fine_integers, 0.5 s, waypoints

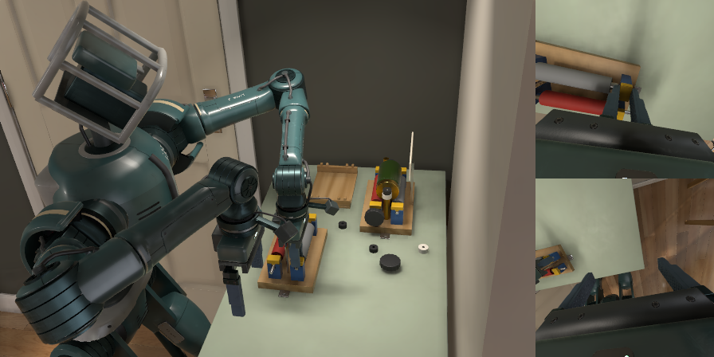R 363 -201 270, 0 -1 -100, 0 -100 1, 110. L 375 96 81, 0 0 -100, 0 -100 0, 19. Base. Camera 635 -919 957, -25 81 -53, 97 23 -9
36251,-20064,26976,31341,4,4,11000,37534,9575,8136,-31398,19,-15,1867,0,0,0

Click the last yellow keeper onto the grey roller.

36304,-20080,26950,31408,2,53,11000,37540,9560,6220,-31344,5,172,0,-53,28,0
